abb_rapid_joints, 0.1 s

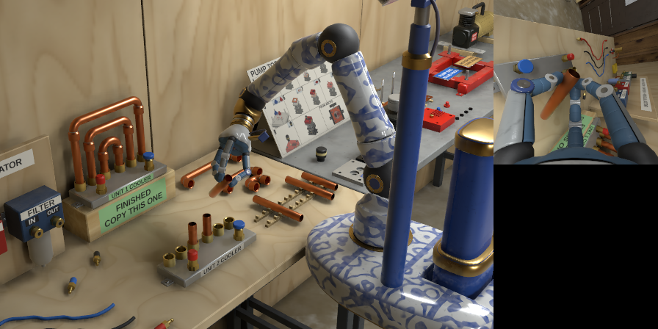R joints 1 22 4 113 56 79 -83, 403 217 190, -28 82 -50, 66 55 51, 11, tips 0 -29 146, 4 2 146, -6 2 146. Torso joints 522. Base. Camera -665 1375 1053, 57 -67 -47, -76 -65 0
MoveAbsJ [1.4,22.0,3.7,113.2,56.0,78.9,-82.6], vmax, fine, tool0;
g_MoveTo 10.9;
Set_thumb [0.0,-29.4,146.0];
Set_index [4.3,2.3,146.2];
Set_middle [-5.7,2.1,145.6];
Set_torso [522.1];
Set_base [0.0,0.0,0.0];

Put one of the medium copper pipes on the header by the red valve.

MoveAbsJ [-0.8,27.2,7.1,110.0,63.5,79.1,-78.5], vmax, fine, tool0;
g_MoveTo 21.5;
Set_thumb [0.0,-6.0,135.9];
Set_index [-23.1,-13.3,121.6];
Set_middle [20.4,-11.9,123.1];
Set_base [0.0,0.1,0.0];
